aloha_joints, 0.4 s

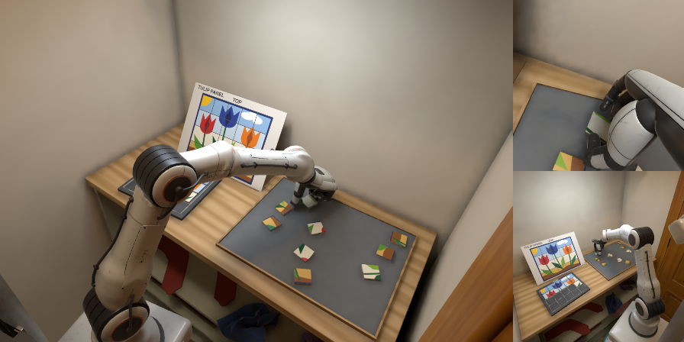R joints 28 22 94 2 31 -10, 692 -281 21, 7 10 -99, 86 -51 1, 30, tips 23 31 157, 23 103 159, 9 62 105, -14 57 94, -30 56 84. Torso joints 357. Base. Camera -213 -435 858, 73 28 -62, 39 -92 4
[0.488, 0.379, 1.649, 0.032, 0.534, -0.177, 0.22, 0.023, 0.031, 0.157, 0.023, 0.103, 0.159, 0.009, 0.062, 0.105, -0.014, 0.057, 0.094, -0.030, 0.056, 0.084, 0.357, 0.000, 0.000, 0.000]

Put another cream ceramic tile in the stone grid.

[0.487, 0.388, 1.663, 0.046, 0.505, -0.177, 0.22, 0.023, 0.030, 0.157, 0.023, 0.103, 0.159, 0.009, 0.062, 0.106, -0.014, 0.057, 0.094, -0.030, 0.056, 0.084, 0.357, 0.000, 0.000, 0.000]
